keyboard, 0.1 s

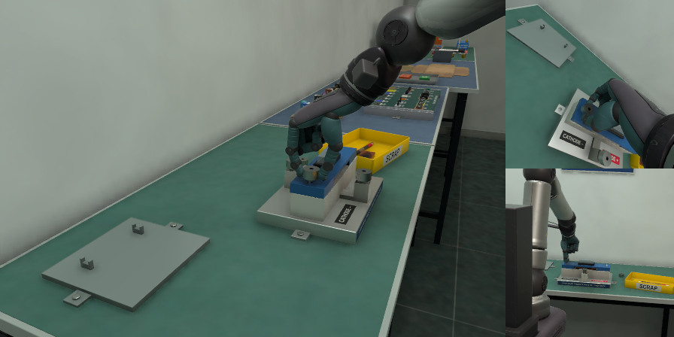R 94 244 617, 0 100 0, -90 0 44, 9, tips 15 30 124, 16 65 125, 7 45 63, -10 43 56, -22 42 51. Camera 346, 0 36 93, 100 0 0

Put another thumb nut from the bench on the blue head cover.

> r1 w1 x9 thumb 0 -3 1 index -1 3 1
